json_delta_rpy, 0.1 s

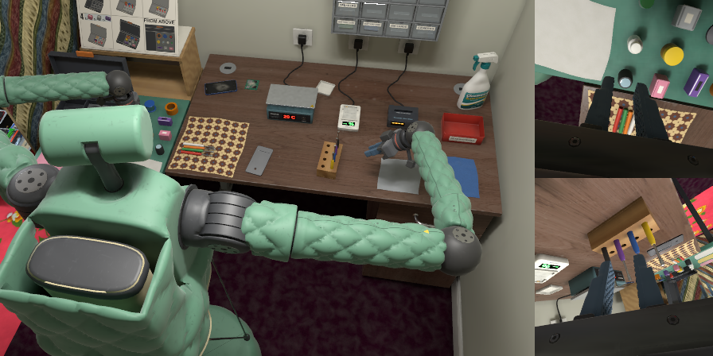R 641 -579 318, 16 67 -72, -90 40 17, 23. L 624 288 335, 0 0 -100, 100 0 0, 23. Base. Camera -483 -491 1673, 57 15 -81, 19 -98 -5

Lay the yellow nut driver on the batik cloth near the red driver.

{"right": {"position": {"x": -1.4, "y": 4.6, "z": -6.5}, "rotation": {"roll": 1.3, "pitch": -1.4, "yaw": 2.5}}, "left": {"position": {"x": 0.4, "y": -0.4, "z": -0.2}}}
